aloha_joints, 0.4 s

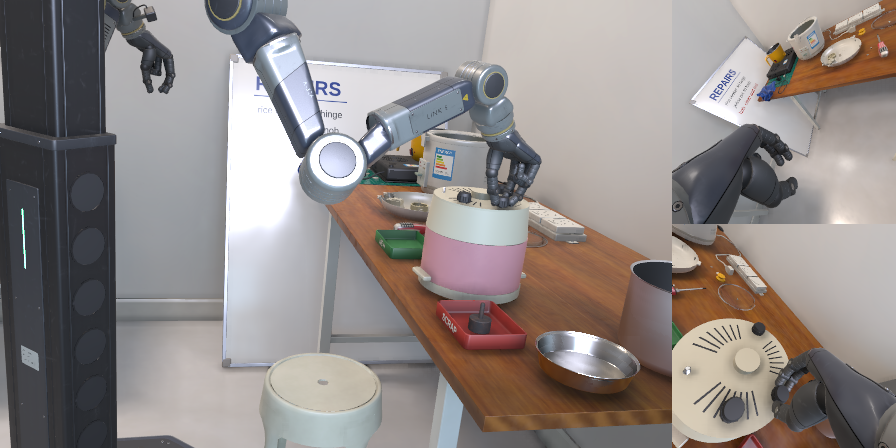R joints 89 42 -49 89 37 -78 -4, 407 -571 210, 0 1 -100, 89 -46 0, 18, tips 14 29 124, 24 62 125, 6 63 125, -10 43 56, -22 42 51. L joints 60 33 -30 127 40 -115 -3, 386 310 313, 0 0 -100, -100 9 0, 23, tips 15 -28 124, 24 -66 126, 7 -66 125, -10 -40 66, -22 -39 60. Torso joints 638. Base. Camera -731 -883 460, 83 48 -28, 52 -85 9
[1.047, 0.582, -0.527, 2.223, 0.706, -2.012, -0.054, 0.24, 0.015, -0.028, 0.124, 0.024, -0.066, 0.126, 0.007, -0.066, 0.125, -0.010, -0.040, 0.066, -0.022, -0.039, 0.060, 1.549, 0.728, -0.853, 1.554, 0.646, -1.368, -0.078, 0.19, 0.014, 0.029, 0.124, 0.024, 0.062, 0.125, 0.006, 0.063, 0.125, -0.010, 0.043, 0.056, -0.022, 0.042, 0.051, 0.638, 0.000, 0.000, 0.000]

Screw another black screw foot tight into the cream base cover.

[1.047, 0.583, -0.526, 2.223, 0.708, -2.012, -0.053, 0.24, 0.015, -0.028, 0.124, 0.024, -0.066, 0.126, 0.007, -0.066, 0.125, -0.010, -0.040, 0.066, -0.021, -0.039, 0.060, 1.288, 0.706, -0.832, 1.576, 0.018, -1.656, 0.895, 0.04, 0.018, 0.047, 0.118, 0.023, 0.053, 0.122, 0.006, 0.056, 0.122, -0.010, 0.043, 0.056, -0.021, 0.041, 0.052, 0.637, 0.000, 0.000, 0.000]
